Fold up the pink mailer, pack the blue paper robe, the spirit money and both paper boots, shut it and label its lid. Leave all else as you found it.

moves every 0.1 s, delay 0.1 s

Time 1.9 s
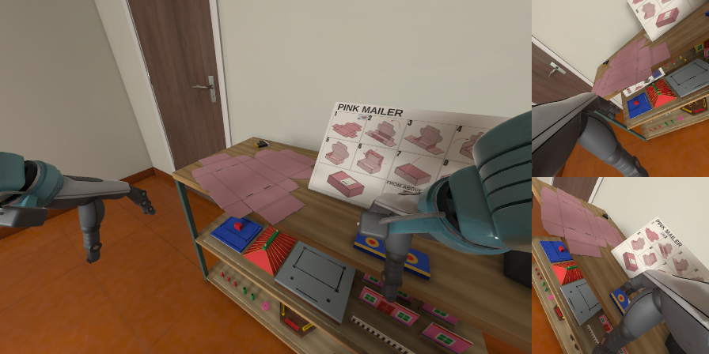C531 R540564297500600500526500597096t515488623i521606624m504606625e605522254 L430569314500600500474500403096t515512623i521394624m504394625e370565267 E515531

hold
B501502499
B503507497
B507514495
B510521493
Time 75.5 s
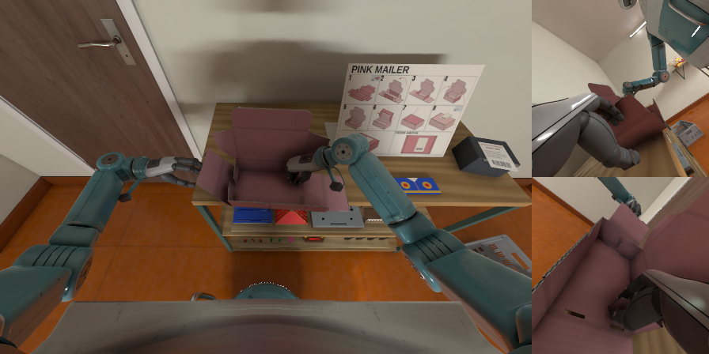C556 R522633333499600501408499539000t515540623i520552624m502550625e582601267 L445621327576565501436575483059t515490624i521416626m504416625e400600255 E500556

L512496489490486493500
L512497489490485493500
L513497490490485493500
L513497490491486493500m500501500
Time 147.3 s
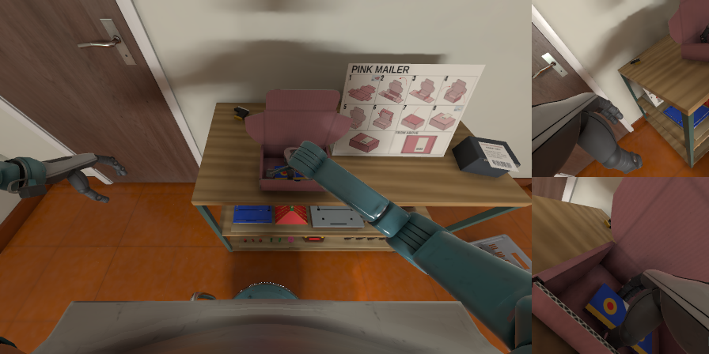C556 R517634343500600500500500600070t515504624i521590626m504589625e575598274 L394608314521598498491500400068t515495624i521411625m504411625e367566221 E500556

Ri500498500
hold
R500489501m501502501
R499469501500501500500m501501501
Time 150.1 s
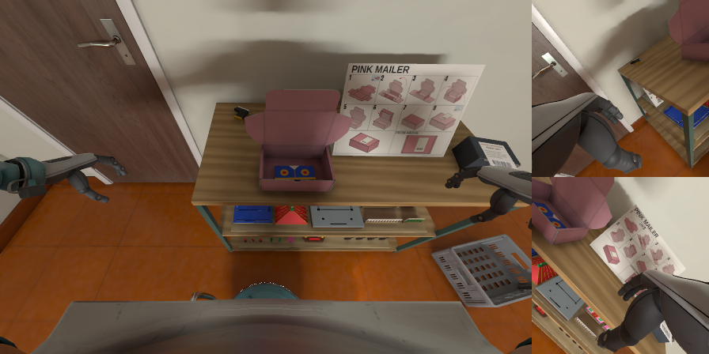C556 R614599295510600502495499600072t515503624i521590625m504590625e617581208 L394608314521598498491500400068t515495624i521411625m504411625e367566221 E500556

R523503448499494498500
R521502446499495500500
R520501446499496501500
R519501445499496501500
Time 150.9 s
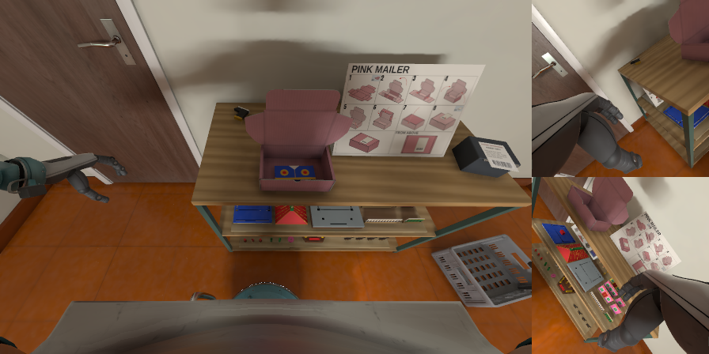C556 R632599251511599503481499598072t515503624i521590625m504590625e594581179 L394608314521598498491500400068t515495624i521411625m504411625e367566221 E500556

hold
R500501500
hold
hold
B500495503
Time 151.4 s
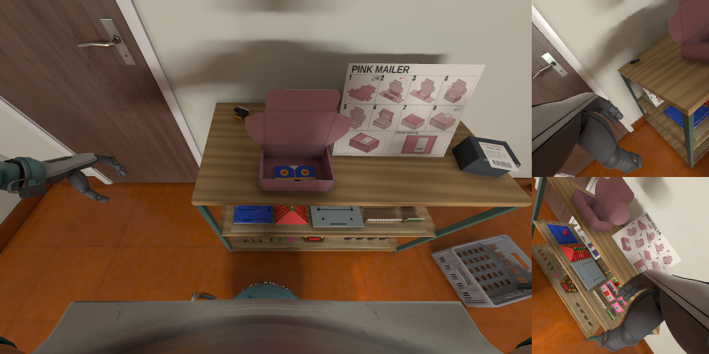C556 R633600248510599502480500598072t515503624i521590625m504590625e592581177 L394608314521598498491500400068t515495624i521411625m504411625e367566221 E500556

B499487507
B498477512
B498468516
B498460520
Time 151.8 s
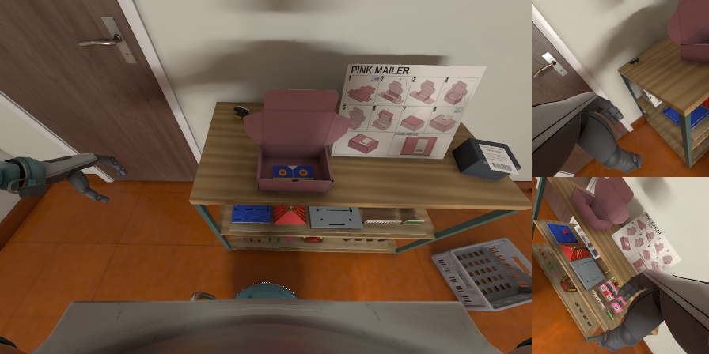C556 R633600248510599502480500598072t515503624i521590625m504590625e595581178 L395608315521598498491500400068t515495624i521411625m504411625e369566220 E500556

R501501500500499500500 B498453524
B498446528
B498441531
B498438532
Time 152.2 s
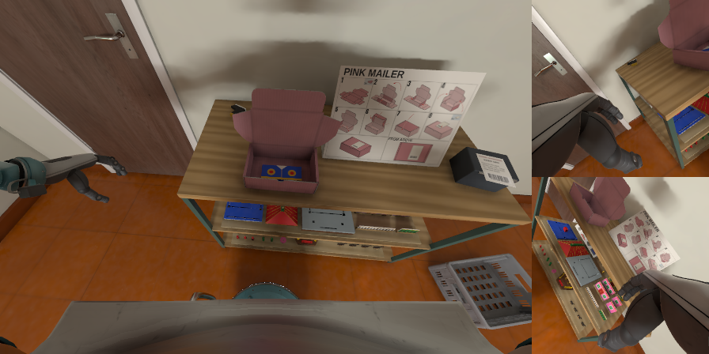C556 R633600248510599502479500598072t515503624i521590625m504590625e592581177 L395608315521598498491500400068t515495624i521411625m504411625e367566221 E500556

B498435533
B497433534
B497433535
R500500500 B498435534
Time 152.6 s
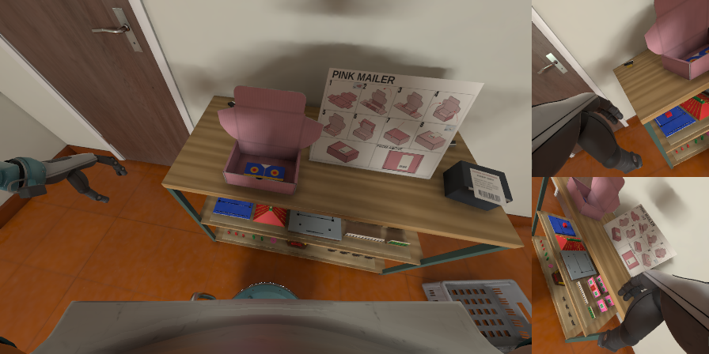C556 R633600248510599502479500598072t515503624i521590625m504590625e592581177 L395608314521598498491500400068t515495624i521411625m504411625e367566221 E500556

B498438533
B498441531
B498446528
B498453524
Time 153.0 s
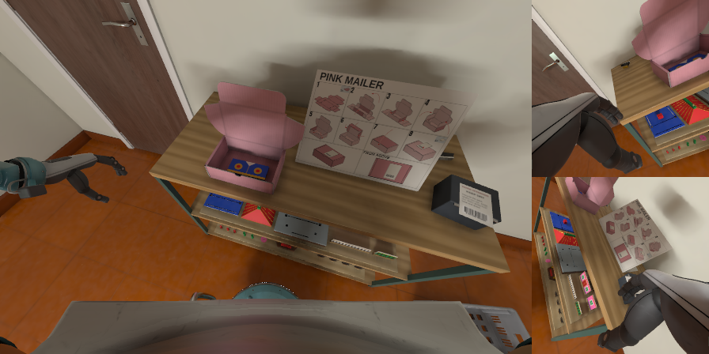C556 R633600248510599502479500598072t515503624i521590625m504590625e592581177 L394608314521598498491500400068t515495624i521411625m504411625e367566221 E500556

B498460521
B498468517
B499476512
B499485507
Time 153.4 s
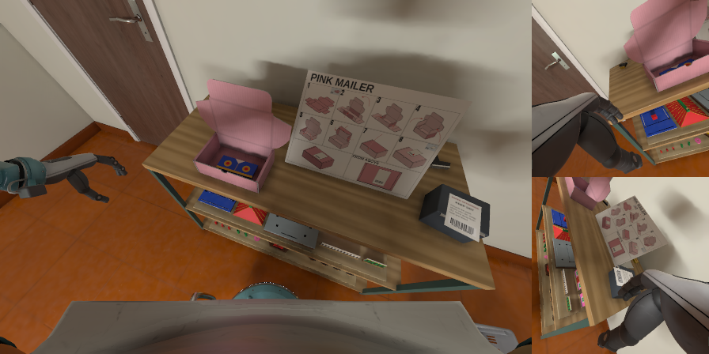C556 R633600248510599502479500598072t515503624i521590625m504590625e592581177 L394608314521598498491500400068t515495624i521411625m504411625e366566221 E500556

B499494504
B497497506
B493493513
B489486522
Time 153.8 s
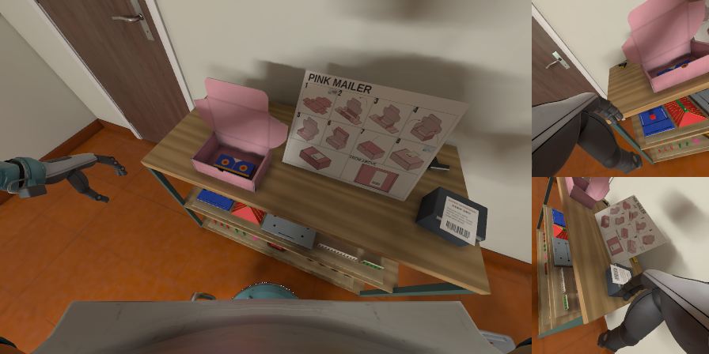C556 R633600248510599502479500598072t515503624i521590625m504590625e594581177 L395608314521598498491500400068t515495624i521411625m504411625e368566219 E500556

B484479532
B480474541
B476469549
B473465556
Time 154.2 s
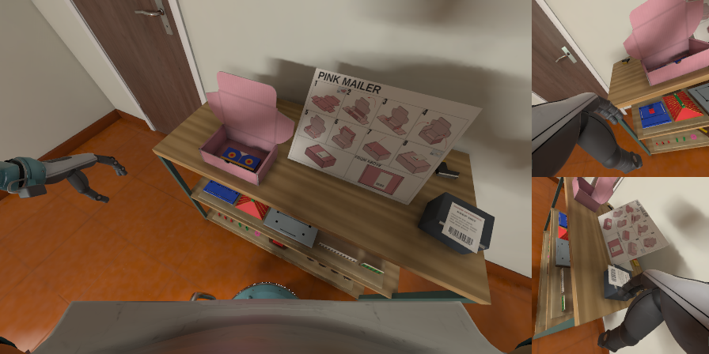C556 R633600248510599502479500598072t515503624i521590625m504590625e595581178 L395608314521598498491500400068t515495624i521411625m504411625e369566216 E500556

B470461562
B468458567
B466455572
B465452576
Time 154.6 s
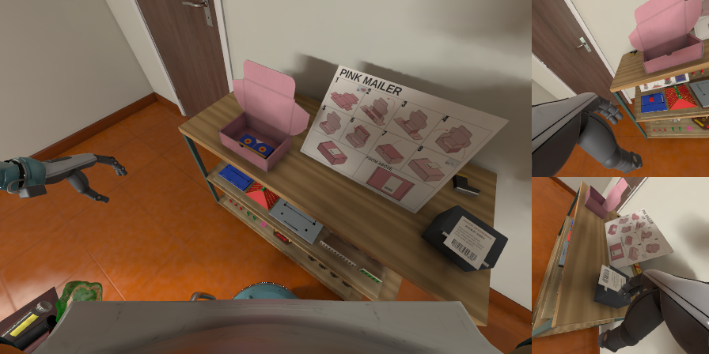C556 R633600248510599502479500598072t515503624i521590625m504590625e592581177 L395608314521598498491500400068t515495624i521411625m504411625e367566221 E500556

B464450578
B464450578
B464451578
B464452577
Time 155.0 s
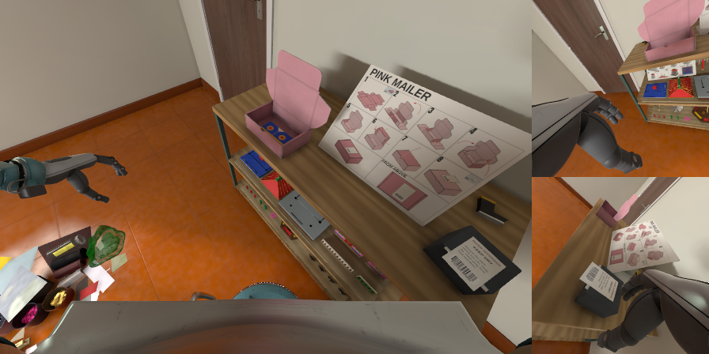C556 R633600248510599502479500598072t515503624i521590625m504590625e592581177 L394608315521598498491500400068t515495624i521411625m504411625e367566221 E500556

B465453575
B466455571
B468458566
B471462561
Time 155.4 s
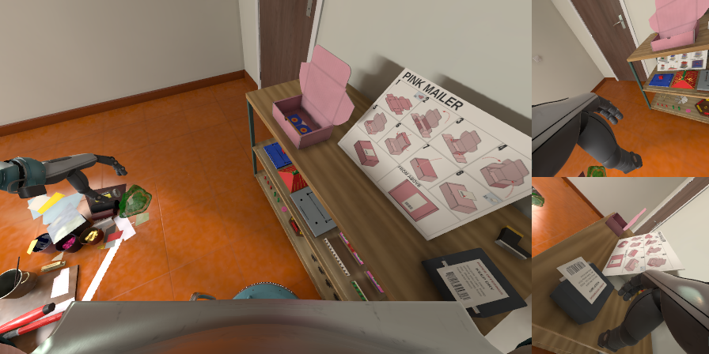C556 R633600248510599502479500598072t515503624i521590625m504590625e595581178 L394608315521598498491500400068t515495624i521411625m504411625e369566216 E500556

B474466555
B478471547
B481476539
B485481531
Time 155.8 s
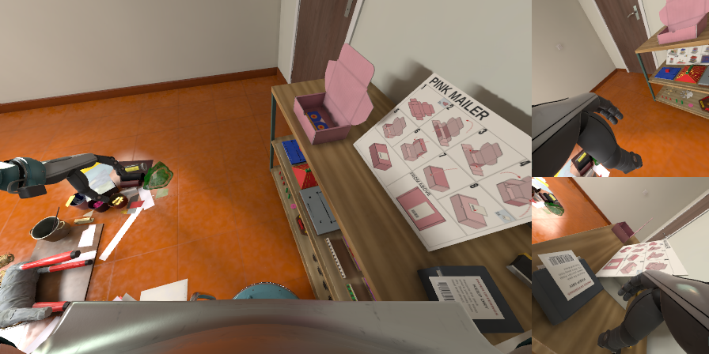C556 R633600248510599502479500598072t515503624i521590625m504590625e592581178 L394608315521598498491500400068t515495624i521411625m504411625e367566221 E500556

B489487522
B494493512
hold
hold
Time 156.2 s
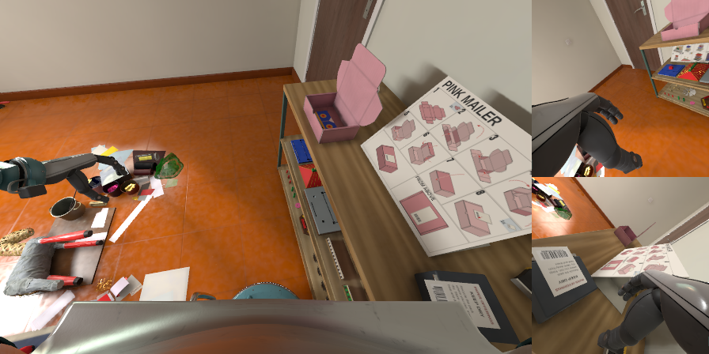C556 R633600248510599502479500598072t515503624i521590625m504590625e592581177 L394608315521598498491500400068t515495624i521411625m504411625e367566221 E500556

hold
hold
hold
Rt500497500i500504499m500501500
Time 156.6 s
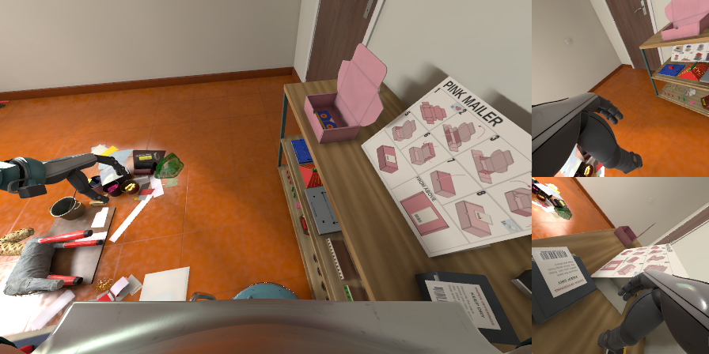C556 R633600248510599502479500598072t515503624i521590625m504590625e592581177 L394608314521598498491500400068t515495624i521411625m504411625e367566221 E500556

Rt500485498i500517495m500511497
Rt500472492i500527489m500520494
Rt499469486i500528487m500529489
Rt500476486i500523487m500527488
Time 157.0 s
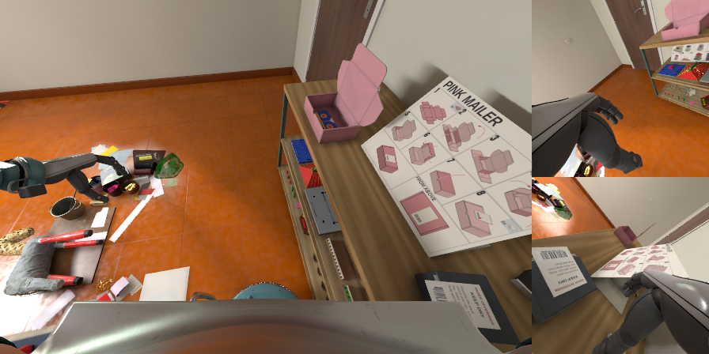C556 R633600248510599502479500598096t515482620i521612618m504605621e592581177 L394608314521598498491500400068t515495624i521411625m504411625e367566221 E500556

Rt499487489i500514491m500517491
Rt501494494m500511493
hold
R501501500t501502502i500498502m500498502
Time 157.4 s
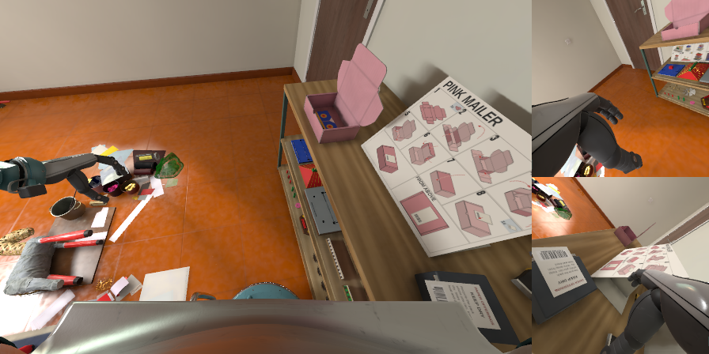C556 R633600248510599502479500598096t515464607i521630607m504629610e592581177 L394608314521598498491500400068t515495624i521411625m504411625e367566221 E500556

R517506499500499499500t500503502i500499501m500499501
R538513499500498499500t500508505i500494504m500496502
R550518499500498498500t500503503i500496503m500498502
R552519499501498498500t500505504i500495503m500497502
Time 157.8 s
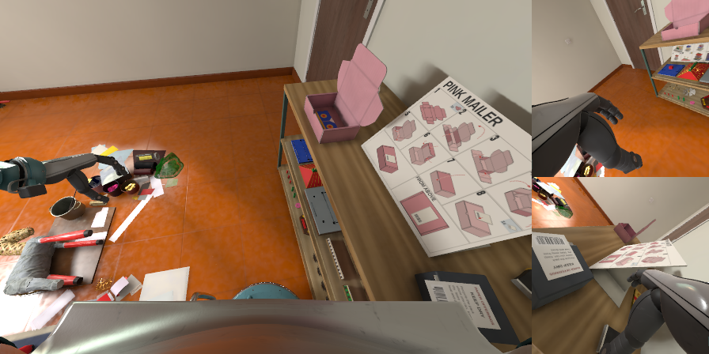C556 R643604247511599503477500597096t515469611i521626610m504627611e596580179 L394608314521598498491500400068t515495624i521411625m504411625e367566221 E500556

R550519499501498497500t500497498i500501500m500500501
R548519502500498497500t500502501i500499501m500498501
R542519509500498497500t500510505i500493504m500495502
R534519517500498497500t500499500i501500500m499500500
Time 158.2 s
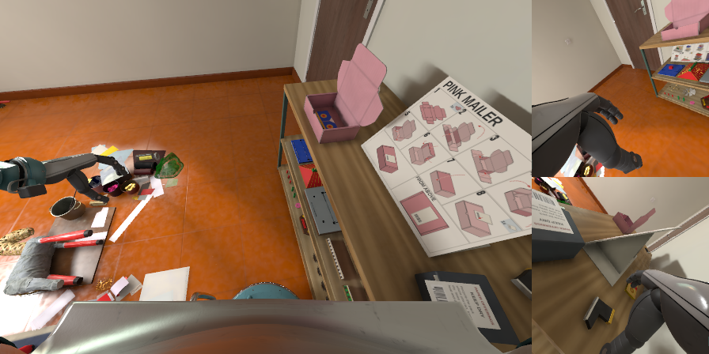C556 R666613249513599504474499597096t515472613i521622613m504623613e609578191 L394608314521598498491500400068t515495624i521411625m504411625e367566221 E500556

R525520528500499496500i500502499m500502499
R517520538500500496500i500504498
R510520545501500496500
R505519549501500496500
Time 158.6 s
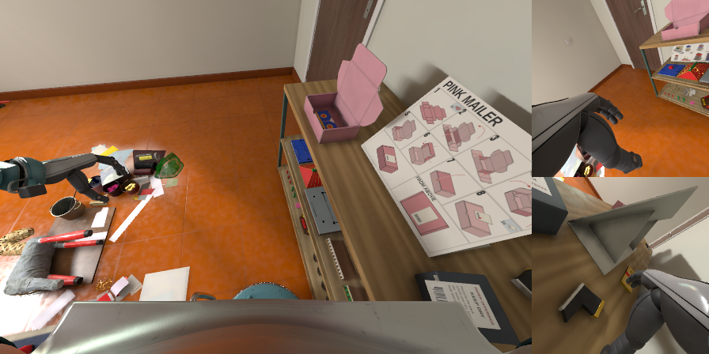C556 R674621263518598505473500596096t515469612i521624612m504625612e616578202 L394608314521598498491500400068t515495624i521411625m504411625e367566221 E500556

R501517550501500497500
R499514549501500498500
R496511547
R493507546
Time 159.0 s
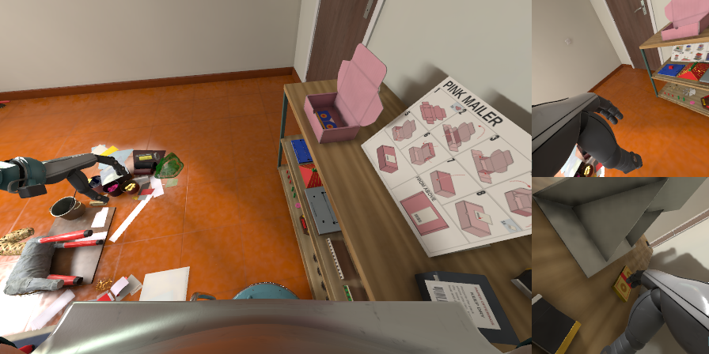C556 R675627281520598505473500596096t515468611i521624612m504625612e619579212 L394608314521598498491500400068t515495624i521411625m504411625e367566221 E500556

R491505545
R490504545
R490504544
R490503542500500501500
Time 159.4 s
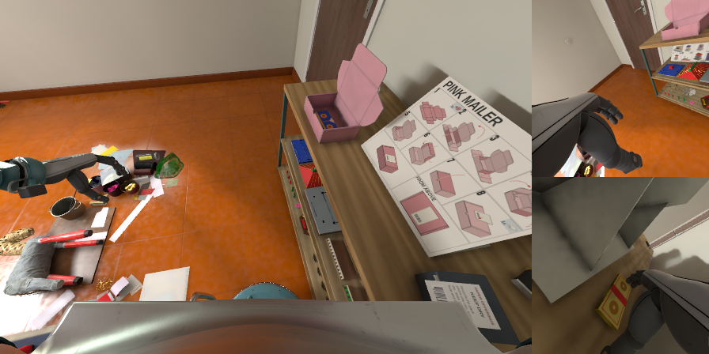C556 R671630301521598505473500596096t515468611i521624612m504625612e621579224 L394608314521598498491500400068t515495624i521411625m504411625e367566221 E500556

R493502529
R497500512
hold
hold
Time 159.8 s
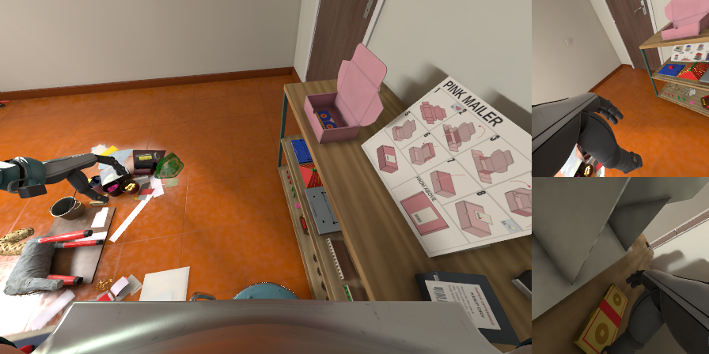C556 R669630310520598505473501596096t515468611i521624612m504625612e622579233 L394608314521598498491500400068t515495624i521411625m504411625e367566221 E500556

R500501500
hold
hold
R500505499t500505503i500496503m500496503
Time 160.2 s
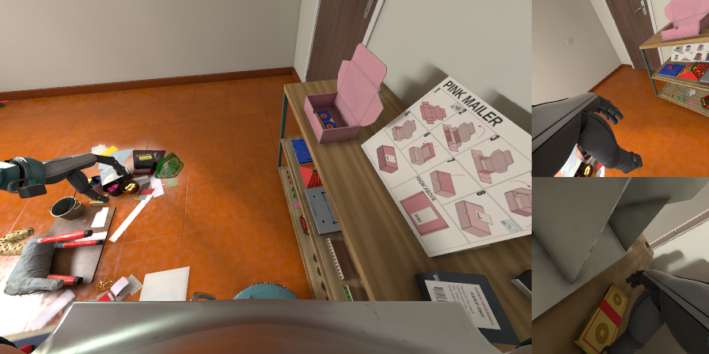C556 R669630310520598505473500596096t515468611i521624612m504625612e622579233 L394608314521598498491500400068t515495624i521411625m504411625e367566221 E500556

R500511499t500509506i500490507m500490507
R500514499t500512507i500488508m500489508
R500512499500501500500i500489508m500489508
R500507500t500505503i500491506m500491506
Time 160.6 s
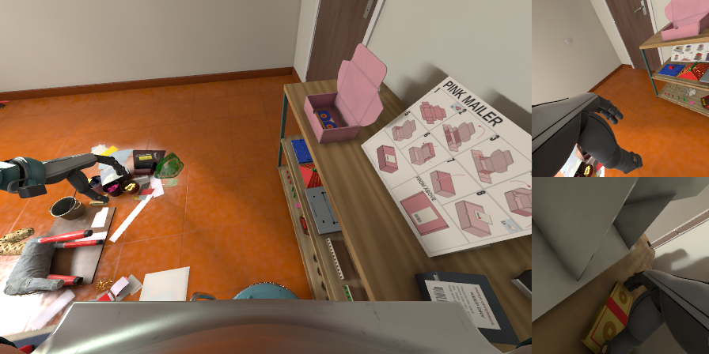C556 R669635310519598505473500596096t515478617i521614619m504615620e621580234 L394608314521598498491500400068t515495624i521411625m504411625e367566221 E500556

Rt500499500i500502498m500495503
Rt500496497i500494502m500500499
Rt500505501i500489503m500498499
R500502499t500513504i500485505m500495500
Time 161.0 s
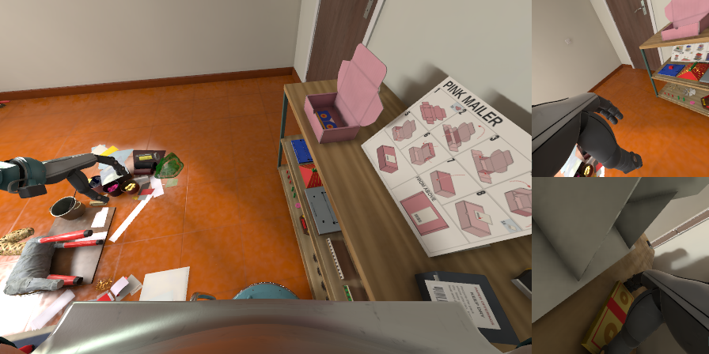C556 R669636310520598506474500596096t515476617i521611621m504612622e620581234 L394608314521598498491500400068t515495624i521411625m504411625e367566221 E500556

Rt500514505i500485504m500493501
Rt500515505i500482506m500491503
hold
hold
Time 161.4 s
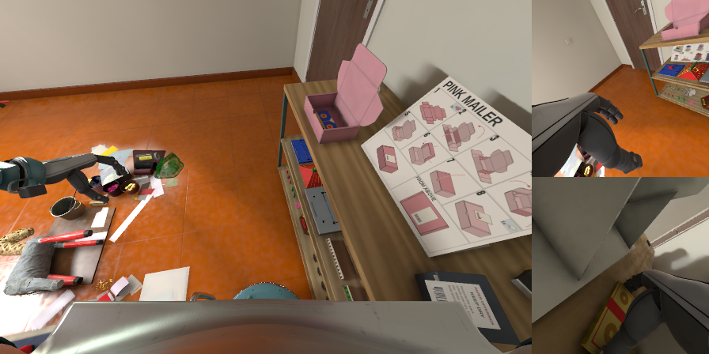C556 R669635310520598506474499596096t515479618i521610622m504610623e621581234 L395608315521598498491500400068t515495624i521411625m504411625e367566221 E500556

R501493495
R502485489
R506483474500500499500
R509488458
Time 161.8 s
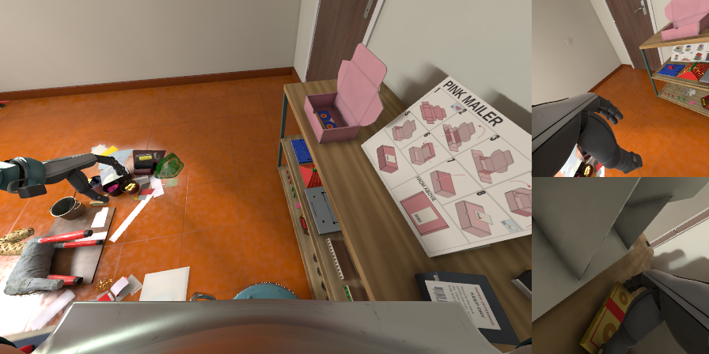C556 R669631307520598505474500596096t516480619i521610622m504610624e621580231 L394608314521598498491500400068t515495624i521411625m504411625e367566221 E500556

R511492449500499499500
R511491447
R509489446
R506487446499500501500
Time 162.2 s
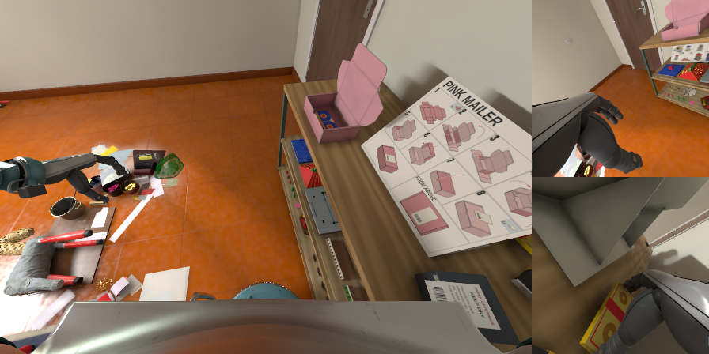C556 R674627285521598506473500596096t516480619i521611622m504610624e620579216 L394608314521598498491500400068t515495624i521411625m504411625e367566221 E500556

R502484447499500502500
R498482448499500503500
R494480449499500503500
R490480452499500503500t498514503e488493469
